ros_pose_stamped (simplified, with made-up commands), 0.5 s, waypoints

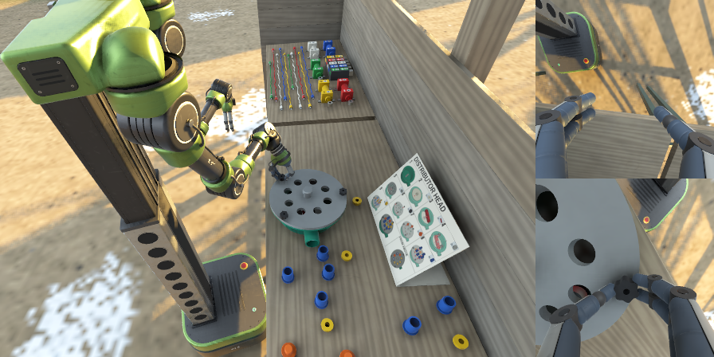R 420 138 940, 0 1 -100, -73 69 0, 21, tips 0 -19 144, 12 19 145, -12 20 146. L 263 491 1037, 0 0 -100, 22 98 0, 79, tips 0 49 145, 12 -47 147, -12 -48 147. Base. Camera 178 -750 1888, 14 68 -72, 96 -27 -7
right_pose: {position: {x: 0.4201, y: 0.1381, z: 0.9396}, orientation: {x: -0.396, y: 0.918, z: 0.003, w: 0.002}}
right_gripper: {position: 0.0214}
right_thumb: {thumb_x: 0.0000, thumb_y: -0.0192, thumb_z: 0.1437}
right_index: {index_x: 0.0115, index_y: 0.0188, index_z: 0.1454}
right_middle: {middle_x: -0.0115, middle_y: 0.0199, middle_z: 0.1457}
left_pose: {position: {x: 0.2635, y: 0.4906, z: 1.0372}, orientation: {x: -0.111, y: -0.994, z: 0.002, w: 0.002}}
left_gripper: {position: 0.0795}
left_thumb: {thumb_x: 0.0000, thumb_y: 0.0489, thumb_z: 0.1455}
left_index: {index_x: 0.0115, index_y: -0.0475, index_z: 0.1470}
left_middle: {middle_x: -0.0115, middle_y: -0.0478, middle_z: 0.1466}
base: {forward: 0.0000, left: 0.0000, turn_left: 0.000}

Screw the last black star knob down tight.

right_pose: {position: {x: 0.4198, y: 0.1380, z: 0.9399}, orientation: {x: -0.191, y: 0.982, z: 0.000, w: -0.001}}
right_gripper: {position: 0.0068}
right_thumb: {thumb_x: 0.0000, thumb_y: 0.0078, thumb_z: 0.1308}
right_index: {index_x: 0.0115, index_y: -0.0022, index_z: 0.1369}
right_middle: {middle_x: -0.0115, middle_y: -0.0036, middle_z: 0.1362}
left_pose: {position: {x: 0.2636, y: 0.4906, z: 1.0371}, orientation: {x: -0.111, y: -0.994, z: 0.002, w: 0.002}}
left_gripper: {position: 0.0798}
left_thumb: {thumb_x: 0.0000, thumb_y: 0.0492, thumb_z: 0.1454}
left_index: {index_x: 0.0115, index_y: -0.0478, index_z: 0.1470}
left_middle: {middle_x: -0.0115, middle_y: -0.0479, middle_z: 0.1468}
